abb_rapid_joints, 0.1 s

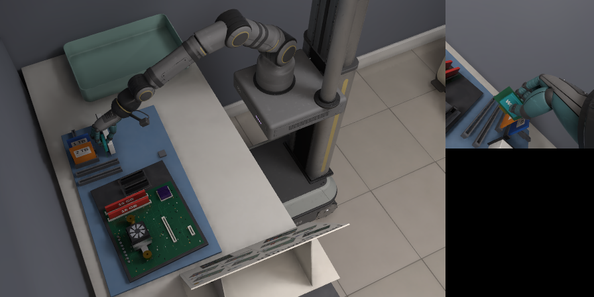R joints -17 39 -14 76 5 14 5, 692 75 169, 26 0 -97, 97 0 26, 5, tips 14 29 104, 20 47 105, 5 46 105. Torso joints 515. Base. Camera 723 1065 1398, -23 -54 -81, -91 42 -2
MoveAbsJ [-16.9,39.1,-14.4,75.9,5.4,14.3,5.1], vmax, fine, tool0;
g_MoveTo 5.3;
Set_thumb [13.5,28.8,104.4];
Set_index [20.4,47.3,104.6];
Set_middle [5.1,46.1,105.3];
Set_torso [515.5];
Set_base [0.0,0.0,0.0];

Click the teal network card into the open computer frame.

MoveAbsJ [-33.3,39.2,-24.5,79.1,3.1,18.0,17.2], vmax, fine, tool0;
g_MoveTo 0.0;
Set_thumb [13.5,45.9,98.4];
Set_index [18.4,41.7,102.7];
Set_middle [5.1,37.4,101.5];
Set_base [0.0,0.1,0.0];
